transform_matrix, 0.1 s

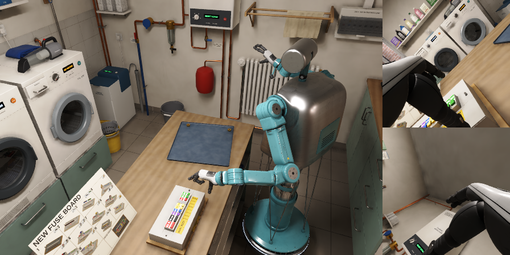R 528 -257 1294, 97 -11 -22, 25 32 91, 96, tips 15 -12 123, 21 106 124, 4 106 125. L 117 617 991, 36 21 -91, -82 -39 -42, 70, tips 15 12 123, 16 -103 125, 6 -44 74. Base. Camera -614 1225 2014, 64 -50 -58, -63 -78 -3
right matrix: 0.033 0.247 0.968 0.528 0.941 0.319 -0.114 -0.257 -0.337 0.915 -0.222 1.294; gripper: 0.096; thumb: 0.015 -0.012 0.123; index: 0.021 0.106 0.124; middle: 0.004 0.106 0.125
left matrix: 0.441 -0.821 0.363 0.117 -0.897 -0.390 0.208 0.617 -0.029 -0.417 -0.909 0.991; gripper: 0.070; thumb: 0.015 0.012 0.123; index: 0.016 -0.103 0.125; middle: 0.006 -0.044 0.074
base: 0.000 0.000 0.000

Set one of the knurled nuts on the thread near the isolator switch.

right matrix: 0.033 0.247 0.968 0.529 0.941 0.319 -0.114 -0.257 -0.337 0.915 -0.222 1.294
left matrix: 0.440 -0.822 0.360 0.124 -0.897 -0.391 0.204 0.617 -0.027 -0.413 -0.910 0.991; gripper: 0.069; thumb: 0.015 0.009 0.124; index: 0.015 -0.103 0.125; middle: 0.006 -0.043 0.074
